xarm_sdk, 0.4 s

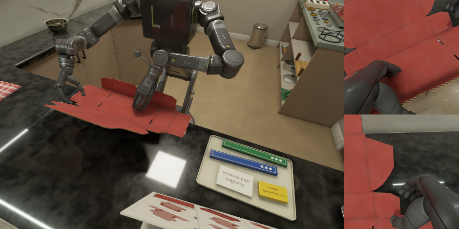R 599 -205 61, 5 56 -83, 92 -35 -18, 49, tips 15 15 124, 21 80 125, 4 79 125, -13 80 122, -27 82 109. L 451 40 31, -15 -31 -94, -99 1 15, 96, tips 16 8 123, 21 -106 124, 4 -106 125, -13 -107 121, -28 -104 102. Base. Camera 1055 417 621, -67 -23 -71, -37 93 4
right.set_servo_cartesian([599.4, -205.4, 60.7, -167.8, -32.0, 62.8])
right.set_gripper_position(436)
right.move_thumb(15.0, 15.0, 124.3)
right.move_index(21.0, 79.5, 125.4)
right.move_middle(4.3, 79.0, 125.1)
right.move_ring(-12.6, 79.9, 121.6)
right.move_little(-27.1, 82.1, 109.0)
left.set_servo_cartesian([450.7, 40.0, 30.7, 170.7, -17.6, -87.7])
left.set_gripper_position(850)
left.move_thumb(15.8, 7.5, 123.2)
left.move_index(21.1, -105.9, 124.1)
left.move_middle(3.8, -106.2, 124.8)
left.move_ring(-12.8, -107.5, 121.3)
left.move_little(-28.1, -104.4, 102.2)
base.move(0.0, 0.0, 0.0)

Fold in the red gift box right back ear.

right.set_servo_cartesian([566.7, -179.6, 71.6, -168.2, -31.5, 64.5])
right.set_gripper_position(442)
right.move_thumb(15.4, 14.3, 123.9)
right.move_index(21.0, 79.9, 125.1)
right.move_middle(4.3, 79.2, 125.2)
right.move_ring(-12.5, 79.4, 121.7)
right.move_little(-27.2, 82.1, 109.0)
left.set_servo_cartesian([448.7, 41.9, 17.3, 167.2, -17.8, -86.5])
left.move_thumb(16.0, 7.0, 123.4)
left.move_index(21.1, -105.7, 124.2)
left.move_middle(3.7, -106.0, 124.8)
left.move_ring(-20.5, -113.3, 119.7)
